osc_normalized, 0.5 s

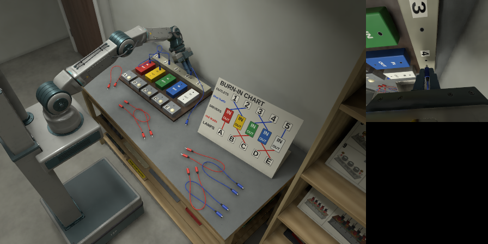R 771 -88 94, 3 -59 -81, 100 4 0, 11. Base. Camera -138 -1042 1164, 44 49 -75, 74 -67 -1

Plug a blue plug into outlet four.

[0.000, -0.008, -0.122, -0.019, -0.002, 0.000, 1.00, 0.000, 0.000, 0.000]
